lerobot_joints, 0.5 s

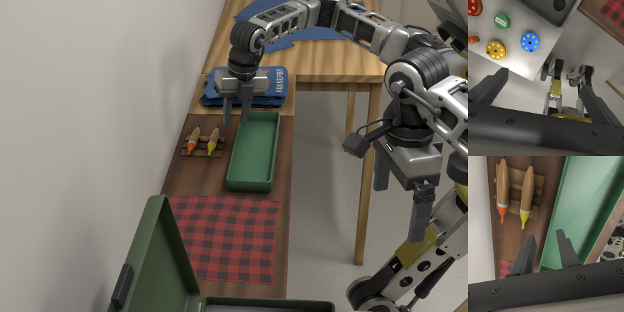R joints 109 65 -101 106 -88 87 -56, 455 -315 103, 17 -2 -99, -98 -11 -17, 32. L joints 128 60 -89 113 123 -113 60, 325 254 260, 0 0 -100, 0 -100 0, 110. Torso joints 291. Camera 668 869 808, -14 -82 -56, -98 20 -4
{"right_j1.pos": 108.6, "right_j2.pos": 64.6, "right_j3.pos": -101.0, "right_j4.pos": 105.7, "right_j5.pos": -88.1, "right_j6.pos": 86.9, "right_j7.pos": -55.9, "right_grip.pos": 29, "left_j1.pos": 128.3, "left_j2.pos": 60.5, "left_j3.pos": -89.0, "left_j4.pos": 113.2, "left_j5.pos": 122.8, "left_j6.pos": -112.8, "left_j7.pos": 59.7, "left_grip.pos": 100, "t1.pos": 291.0}

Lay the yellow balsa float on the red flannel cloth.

{"right_j1.pos": 105.7, "right_j2.pos": 65.2, "right_j3.pos": -101.8, "right_j4.pos": 99.0, "right_j5.pos": -92.4, "right_j6.pos": 84.4, "right_j7.pos": -40.8, "right_grip.pos": 29, "left_j1.pos": 128.3, "left_j2.pos": 60.5, "left_j3.pos": -89.0, "left_j4.pos": 113.2, "left_j5.pos": 122.8, "left_j6.pos": -112.8, "left_j7.pos": 59.7, "left_grip.pos": 100, "t1.pos": 291.0}
